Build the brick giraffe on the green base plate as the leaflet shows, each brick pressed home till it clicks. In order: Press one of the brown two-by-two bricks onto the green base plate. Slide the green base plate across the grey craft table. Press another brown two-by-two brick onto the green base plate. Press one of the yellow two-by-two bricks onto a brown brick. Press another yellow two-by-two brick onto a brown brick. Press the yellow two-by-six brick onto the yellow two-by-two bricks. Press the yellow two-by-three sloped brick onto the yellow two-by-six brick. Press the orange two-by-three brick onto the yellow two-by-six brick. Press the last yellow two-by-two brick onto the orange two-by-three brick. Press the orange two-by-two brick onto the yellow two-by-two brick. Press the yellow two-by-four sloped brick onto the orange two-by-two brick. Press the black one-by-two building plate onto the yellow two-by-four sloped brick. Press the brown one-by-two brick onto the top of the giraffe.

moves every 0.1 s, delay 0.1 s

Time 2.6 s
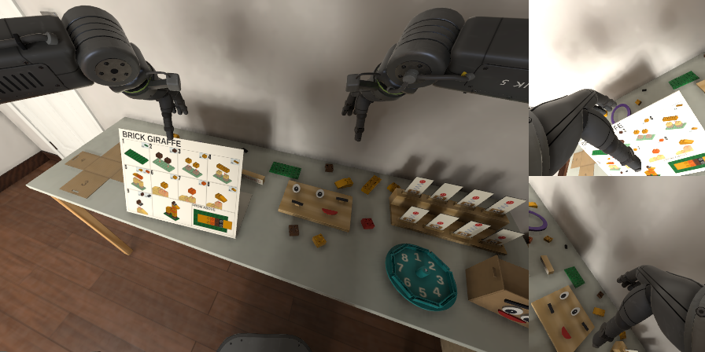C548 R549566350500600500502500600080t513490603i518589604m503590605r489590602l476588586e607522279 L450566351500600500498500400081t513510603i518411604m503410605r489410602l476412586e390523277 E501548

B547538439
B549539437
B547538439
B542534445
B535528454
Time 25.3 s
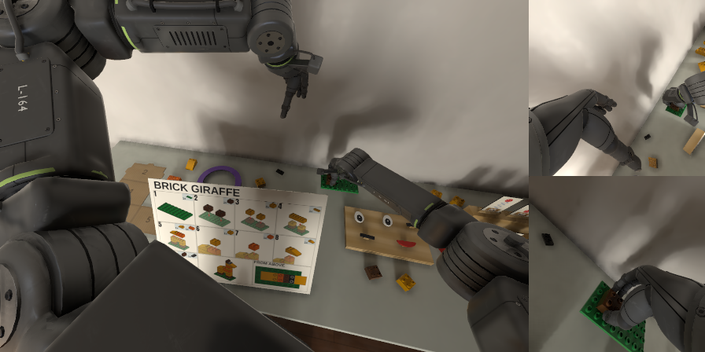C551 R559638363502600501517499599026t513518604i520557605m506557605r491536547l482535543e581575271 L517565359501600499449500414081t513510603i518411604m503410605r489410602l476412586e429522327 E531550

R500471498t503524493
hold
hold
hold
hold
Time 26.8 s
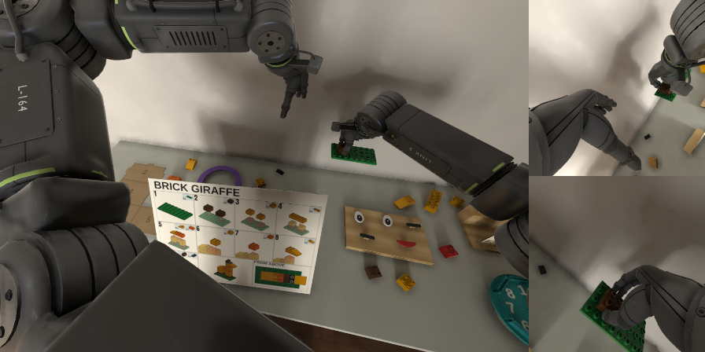C551 R559603363500600500517500599026t514518604i520557605m506557605r491536547l482535543e588557271 L517565359501600499449500414081t513510603i518411604m503410605r489410602l476412586e429522327 E531550

hold
B501498498
B505491493
R501499498 B511480486
B517470478
B522460471
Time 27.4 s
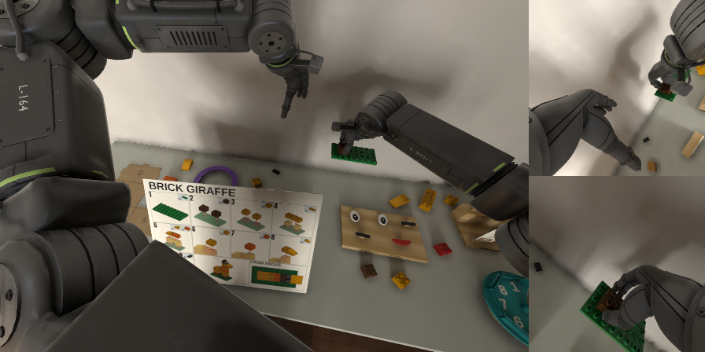C551 R560603363501600500517500599026t514518604i520557605m506557605r491536547l482535543e590557271 L518565359501600499449500414081t513510603i518411604m503410605r489410602l476412586e432522327 E531550

B525453465
B528447462
B530443459
R498498498 B531440457
B531441456
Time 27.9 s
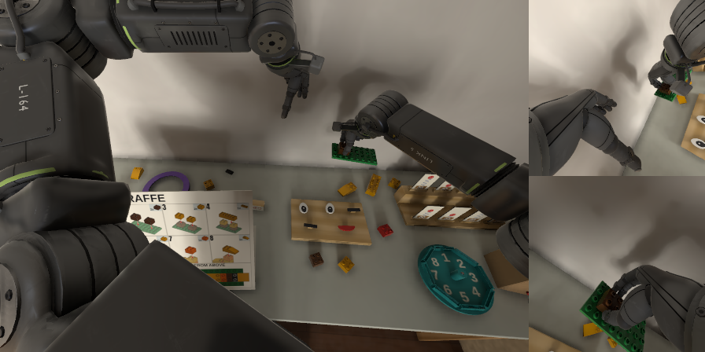C551 R559603363500600500517500599026t514518604i520557605m506557605r491536547l482535543e588557271 L517565359501600499449500414081t513510603i518411604m503410605r489410602l476412586e430522327 E531550

B530443458
B528447461
Rt501524493 B525452465
B521460470
B516469477
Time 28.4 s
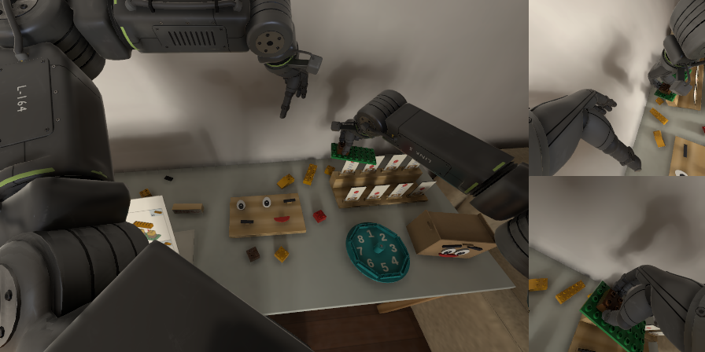C551 R558603363500600500517500599026t514518604i520557605m506557605r491536547l482535543e586557271 L516565359500600499449500414081t513510603i518411604m503410605r489410602l476412586e428522327 E531550

B511480485
B506490493
hold
hold
hold
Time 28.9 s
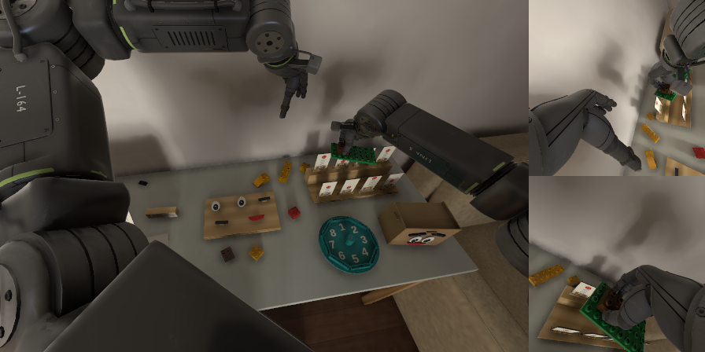C551 R558603363500600500517500599026t514518604i520557605m506557605r491536547l482535543e587557271 L516565359500600500449500414081t513510603i518411604m503410605r489410602l476412586e428522327 E531550

hold
hold
hold
hold
hold
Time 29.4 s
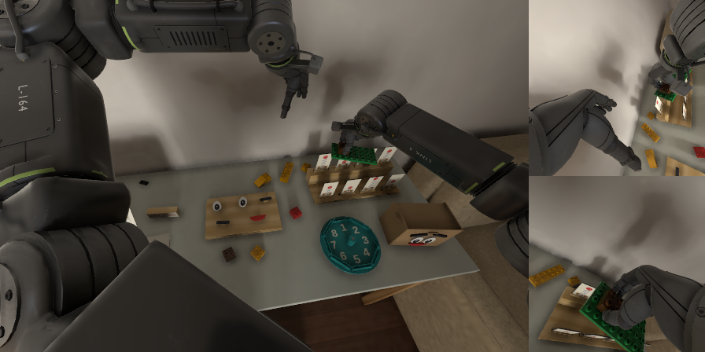C551 R559603363500600500517500599026t514518604i520557605m506557605r491536547l482535543e587557271 L517565359501600499449500414081t513510603i518411604m503410605r489410602l476412586e429522327 E531550

R493504489500495500500
R487509479500490500500
R480517466501484500500
R475521458501480500500
R471524453500478500500
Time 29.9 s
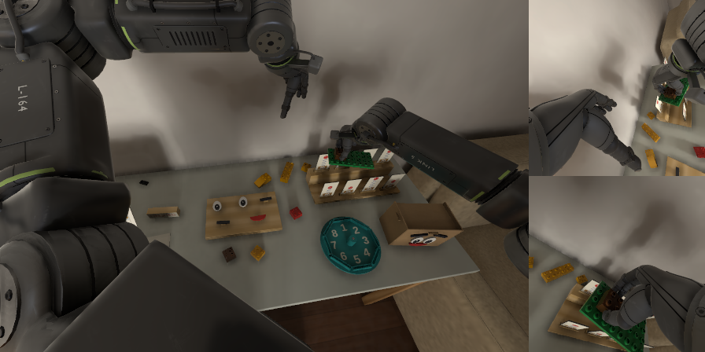C551 R555606358500600500508500600026t514518604i520557605m506557605r491536547l482535543e591559268 L517565359501600499449500414081t513510603i518411604m503410605r489410602l476412586e429522327 E531550

R469524451500477500500
R468525450500476500500
R468525450500476500500
R469525450500476500500
R469525451500476500500
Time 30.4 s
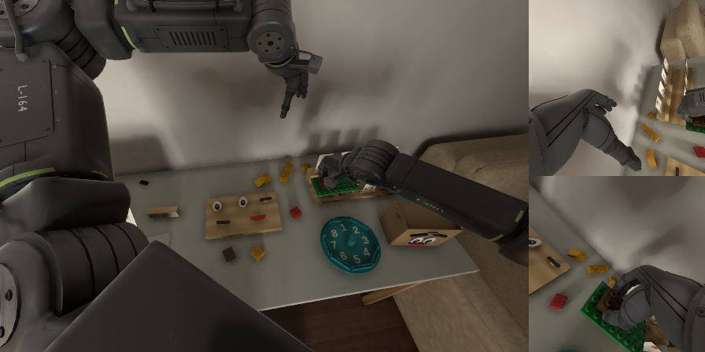C551 R542616339501600501475499597026t514518604i520557605m506557605r491536547l482535543e600565260 L517565359501600499449500414081t513510603i518411604m503410605r489410602l476412586e429522327 E531550

R469526451500476500500
R468525451500476500500
R468526450500476500500
R469525451499476500500
R470527452499477500500
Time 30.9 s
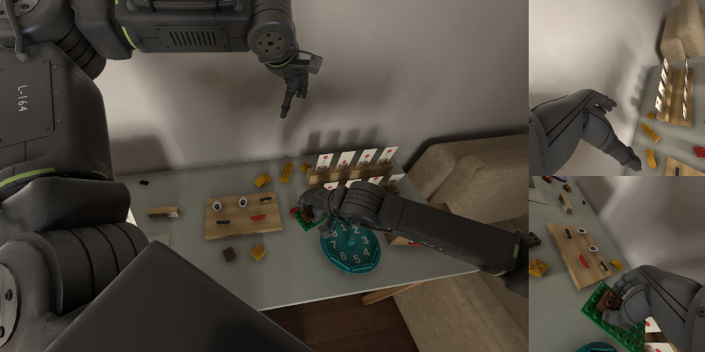C551 R529627319501600502443498582026t514518604i520557605m506557605r491536547l482535543e603571256 L517565359501600499449500414081t513510603i518411604m503410605r489410602l476412586e429522327 E531550

R471528454500478500500
R475532461500481500500
R481535470500485500500e492516500
R487536480500490500500e491511504
R493534487e492510503
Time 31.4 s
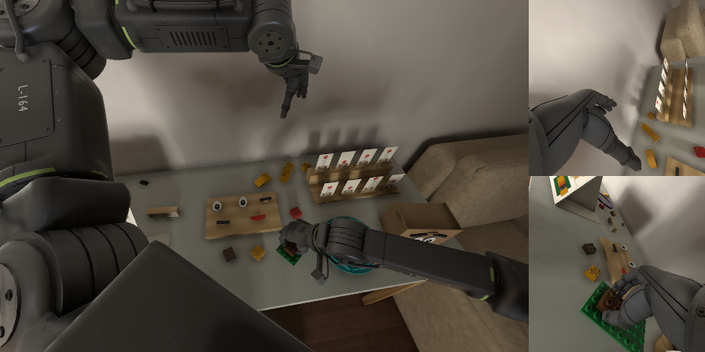C551 R518640302500600502421499562026t514518604i520557605m506557605r491536547l482535543e601577254 L517565359501600499449500414081t513510603i518411604m503410605r489410602l476412586e429522327 E531550

R497530493e493511501
R499526497500499500500m499488495e494512499
R499518498
R500512499
R501507499
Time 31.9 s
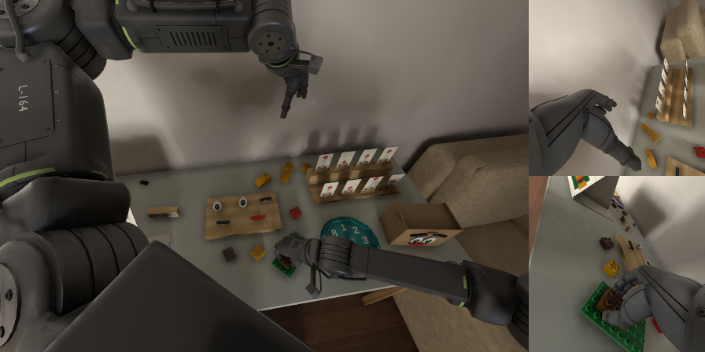C551 R516653299500600502418499558026t514518604i520557605m505557605r491536547l482535543e598582255 L517565359501600499449500414081t513510603i518411604m503410605r489410602l476412586e429522327 E531550

R501504499
R500502499
hold
hold
hold
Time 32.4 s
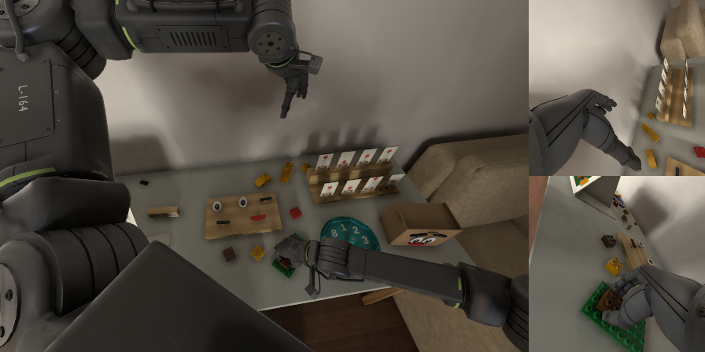C551 R516655299500600502418499558026t514518604i520557605m505557605r491536547l482535543e597584255 L517565359501600499449500414081t513510603i518411604m503410605r489410602l476412586e429522327 E531550

hold
hold
R500500499
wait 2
Rt500513498i499494499m500494498
Rt500501500i500500501m500499500
Rt500499500i500501500m500501500
R500500499t500499500i500502500m500502500
Rt500499499i500502499m500502499
Rt500498500i500503500m500503500
R500499499t500492500i500508500m500509500r500500502l500500501
Rt499494500i500508500r500499503l500498505
Rm500507500r500498506l500499504
Rr500500504l500499502
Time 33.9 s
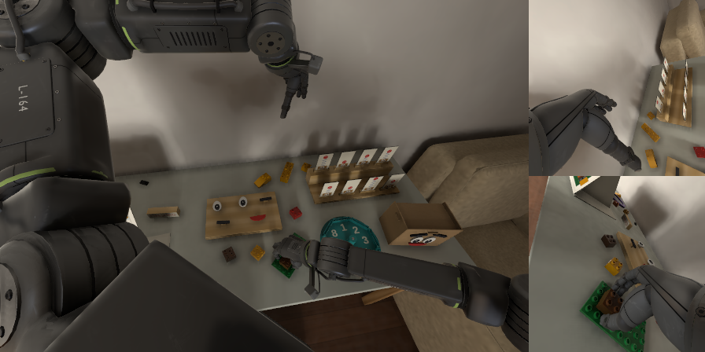C551 R515655299500600502418499558042t513511604i520566606m505566605r491535548l482534544e597584255 L517565359501600499449500414081t513510603i518411604m503410605r489410602l476412586e429522327 E531550

Rr500500502l501499502
Rr500500502l501499502
hold
Li501500500r500507501l500501501
Rr500500502l500500501 Lm501500500r500532497l501517506
Li502500500m502500500r501553476l505544499
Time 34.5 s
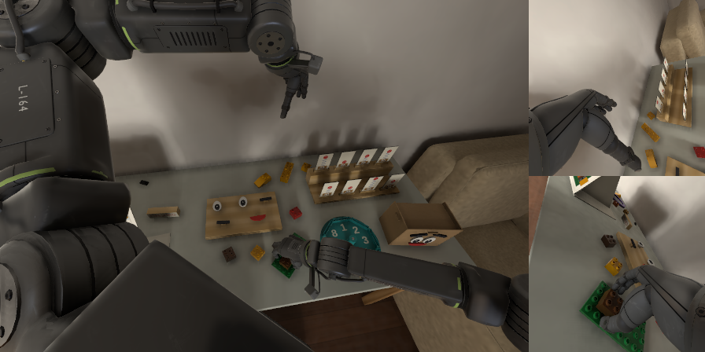C551 R515655299500600502418499558046t513509604i520568605m505569605r491534554l482532549e597584255 L517565359501600499449500414081t513510603i518411604m503410605r489411602l476412586e429522327 E531550

Lr502547460l506553476
Lr501524458l504536460
hold
Lr501500493l500499485
Lr501500498l500500496
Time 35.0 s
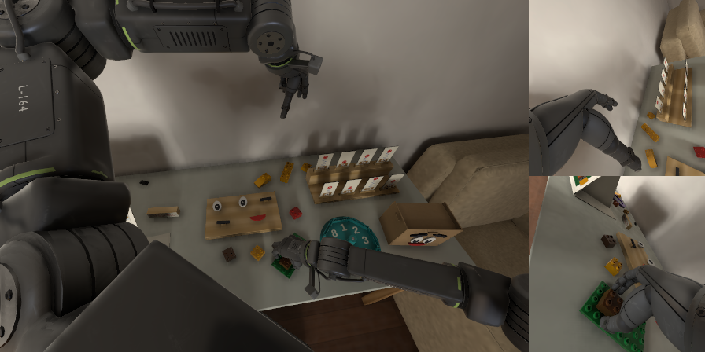C551 R515655299500600502418499558046t513509604i520568605m505569605r491534555l482532550e597584255 L517565359501600499449500414081t513511603i520411604m505410605r491467559l482468555e429522327 E531550

R501493498 L498502496500503500500t500495501i500508501m500506500r500500498l501500498
R502482498 L495508492500507500500t500489501i500514501m500511500
R511475494 L491516486500513500500t500489501i500514501m500512500
R527476488 L487524481500518500500t500488500i500504500m500511500l500500499
R541480480 L484528478500522500500t500495500i500504500m500505500
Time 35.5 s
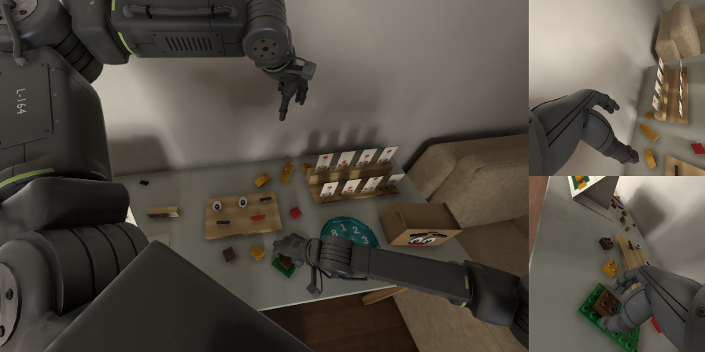C551 R516651298500600502418499558046t513509604i520568605m505569605r491534555l482532550e599581254 L515568358501600499443500418067t513501605i520424606m505420605r491466556l482467551e426524327 E531550

R549485473499500500500e536464471 L484530476500523500500t500495500m500504500
R551489466e535462466 L484530476500524500500t500491500i500505500m500504500r500500499l500500499
R549490462e532466460 L483531476500524500500t500498500i500501500m500502500r500499500l501500500
R545491457498500501500 L483531476500524500500l501500500
R540491453 L483531476500524500500r500500501
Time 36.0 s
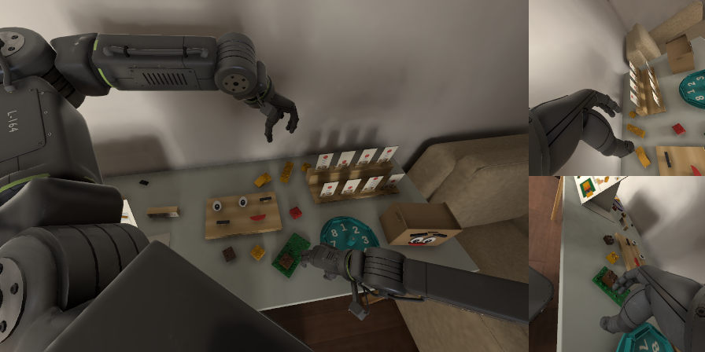C551 R535644288500600502418499558046t513509604i520568605m505569605r491534555l482532550e613568241 L508580349501600500419500441050t513491605i520429606m505428605r491466555l482467550e415535324 E531550

R535491449 L483530476500524500500t500502500
R530491446 L483530477500524500500
R523492450 L483531477500524500500
R516494458 L483531477500524500500
R509496471498500500500 L483531477499524500500
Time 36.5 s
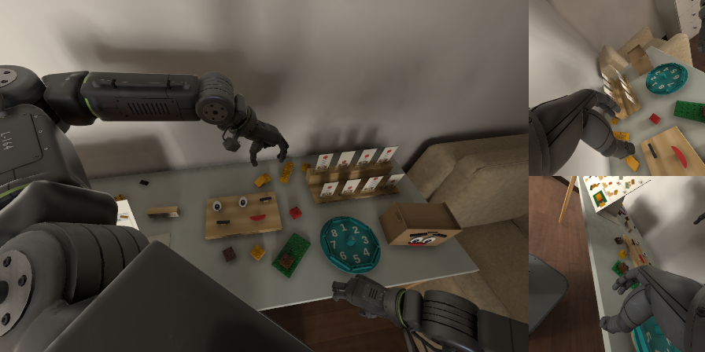C551 R550640267500600502419499558046t513509604i520568605m505569605r491534555l482532550e622559217 L501594339501600500404501473053t513494605i520428606m505428605r492466556l483467550e406544319 E531550

R504498484 L482531478499524500500
L482531478500524501500
L482531478500524500500
L483530477500524500500
L483530476500524500500
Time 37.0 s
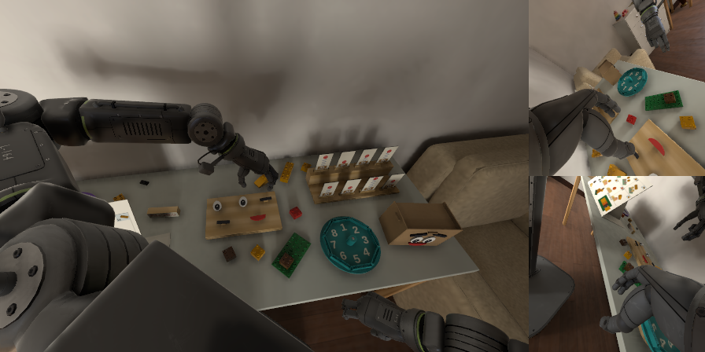C551 R553639260499600500419500558046t513509604i520568605m505569605r491534555l482532550e623557210 L494608330500600500400500508053t513494605i520428606m505428605r492466556l483467550e401549315 E531550

L483530476500524500500
R500500499 L483530477500524500500
L482531477500524500500
L482531477500524500500
L483531477500524500500
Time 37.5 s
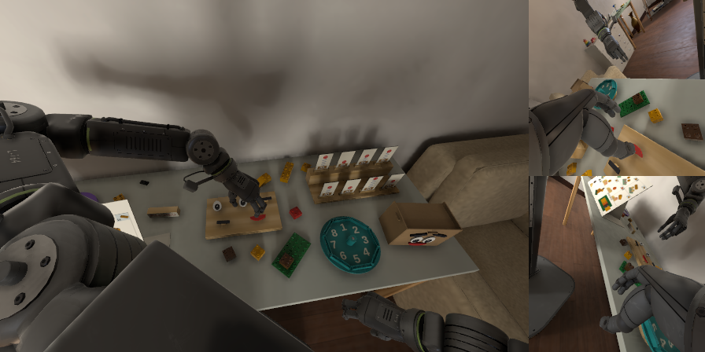C551 R553639260499600500419500558046t513509604i520568605m505569605r491534555l482532550e623557210 L487621321500600500409500542053t513494605i520428606m505428605r492466556l483467550e400552313 E531550

L483530477500524501500
L483530477500524501500
L483530477500524500500e506510505
L483531477500523500500
L483531477500523500500
